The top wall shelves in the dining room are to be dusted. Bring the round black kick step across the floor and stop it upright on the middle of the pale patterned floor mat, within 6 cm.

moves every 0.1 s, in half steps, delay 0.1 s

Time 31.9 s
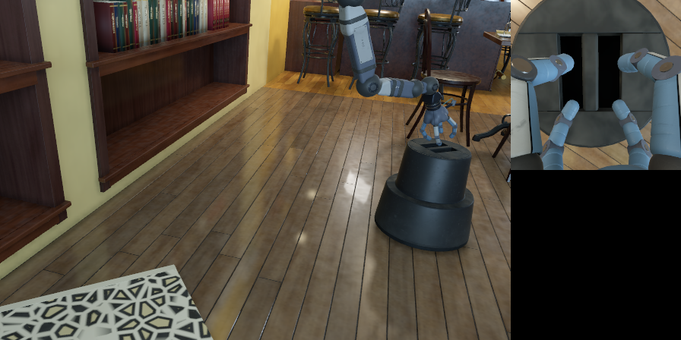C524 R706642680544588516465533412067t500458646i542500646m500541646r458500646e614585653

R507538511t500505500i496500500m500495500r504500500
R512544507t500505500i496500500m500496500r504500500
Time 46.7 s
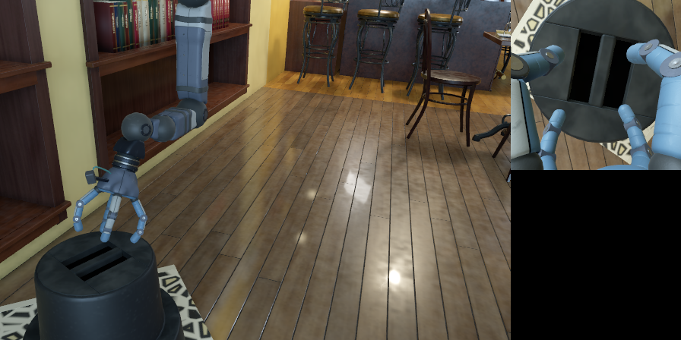C524 R423634465477586454465536586101t500442647i558500647m500558647r434498645e461590554

R538486582500492500500
R529492565502494501500
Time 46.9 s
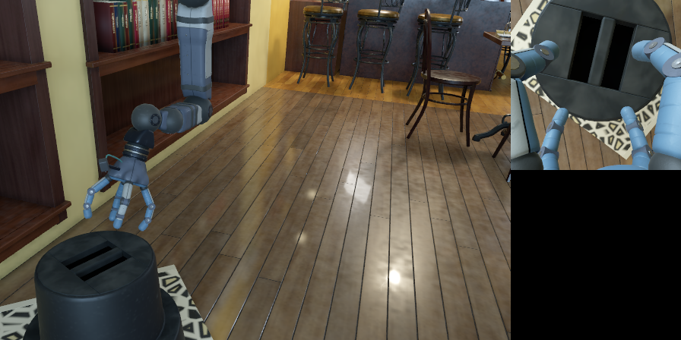C524 R427632473478585453462537585108t500438647i562500647m500562647r437500646e463589564

R519494548
R512498523500498500500
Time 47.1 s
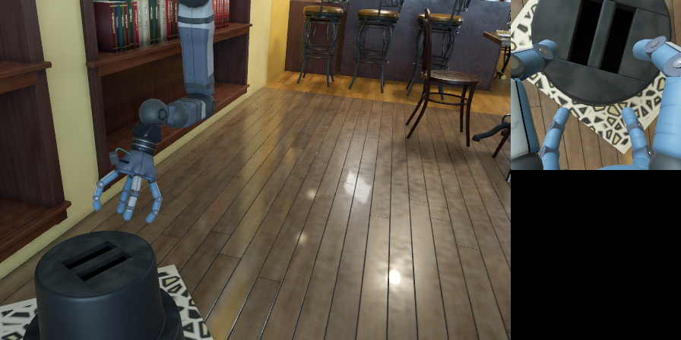C524 R429631479478585453461536584109t500438647i562500647m500562647r437500647e464588569

hold
R501502503
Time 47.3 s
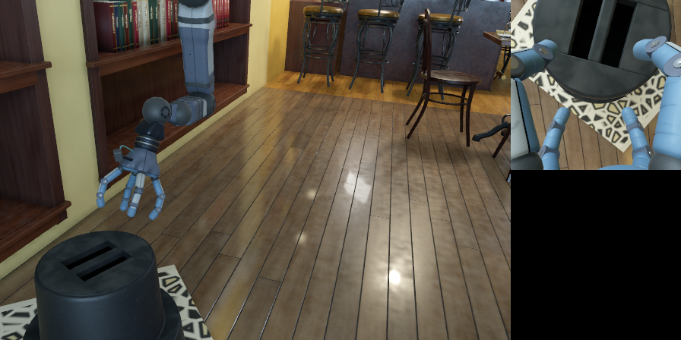C524 R429631480478585453461537584109t500438647i562500647m500562647r437500647e464588571

hold
hold
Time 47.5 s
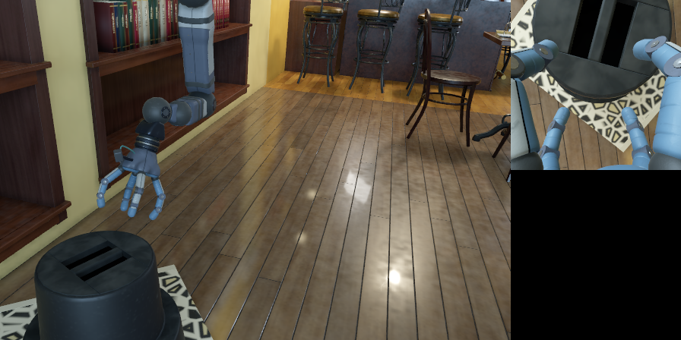C524 R429631480478585453460536584109t500438647i562500647m500562647r437500647e464588571

hold
hold
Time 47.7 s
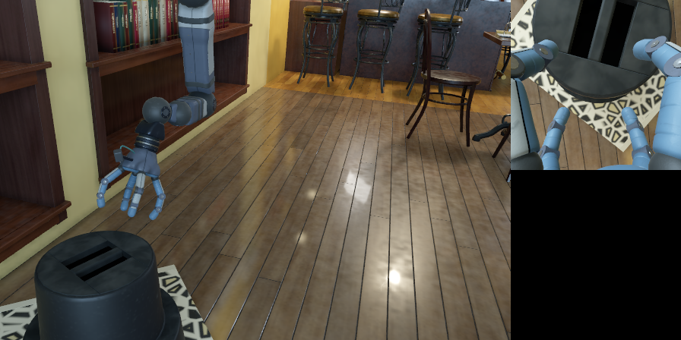C524 R429631480478585453460536584109t500438647i562500647m500562647r437500647e464588571

hold
hold
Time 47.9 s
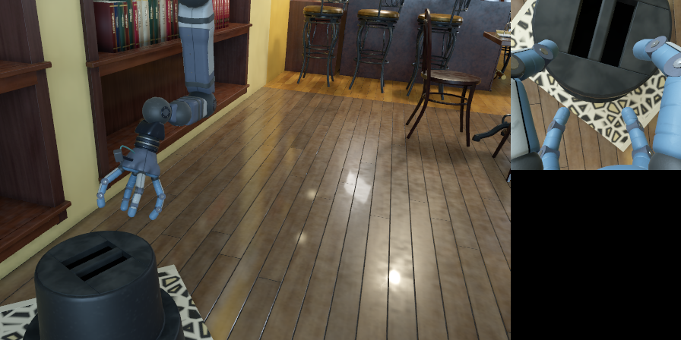C524 R429631480478585453460536584109t500438647i562500647m500562647r437500647e464588571

hold
hold
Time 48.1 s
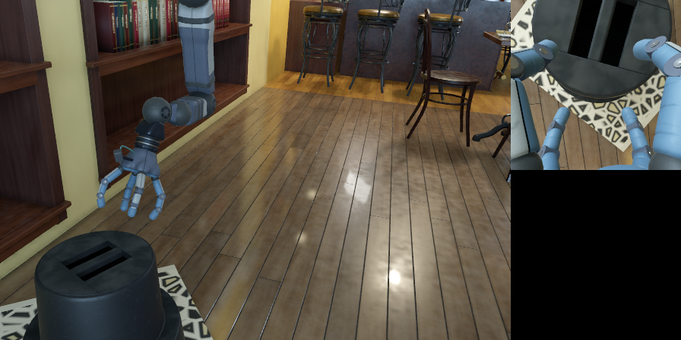C524 R429631480478585453460536584109t500438647i562500647m500562647r437500647e464588571

hold
hold
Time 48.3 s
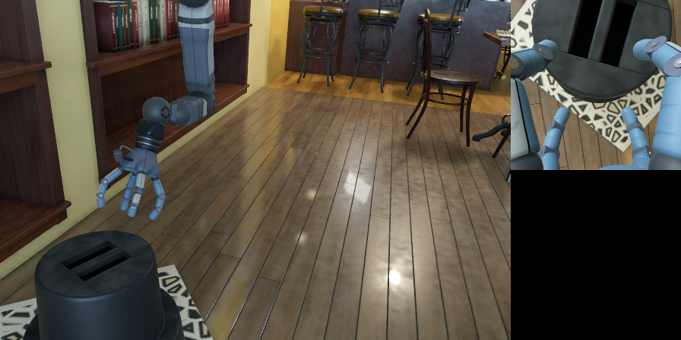C524 R429631480478585453460536584109t500438647i562500647m500562647r437500647e464588571

hold
hold
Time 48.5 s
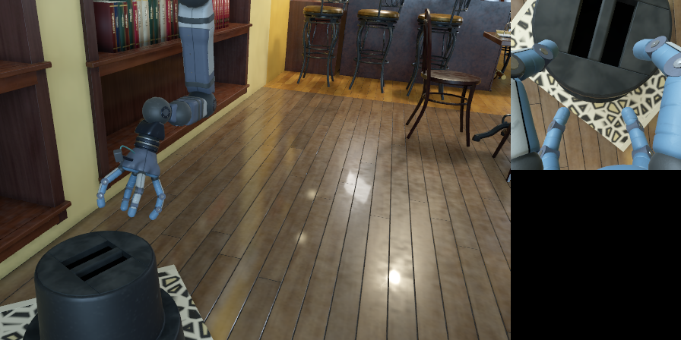C524 R429631480478585453460536584109t500438647i562500647m500562647r437500647e464588571

hold
hold
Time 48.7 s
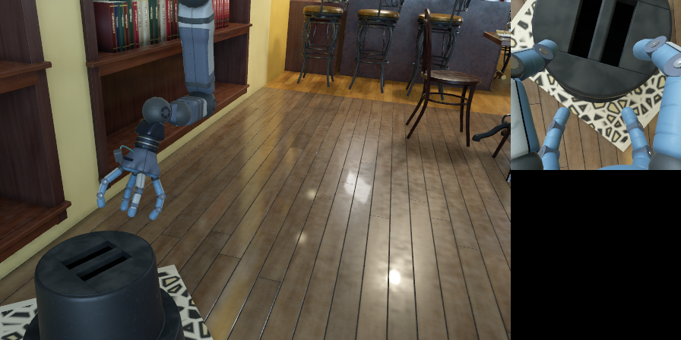C524 R429631480478585453460536584109t500438647i562500647m500562647r437500647e464588571

hold
hold
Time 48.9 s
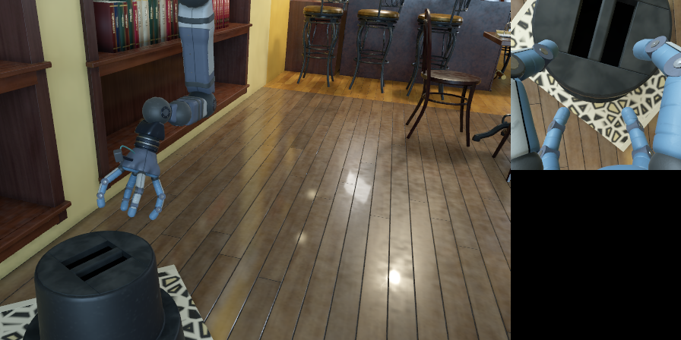C524 R429631480478585453460536584109t500438647i562500647m500562647r437500647e464588571

done
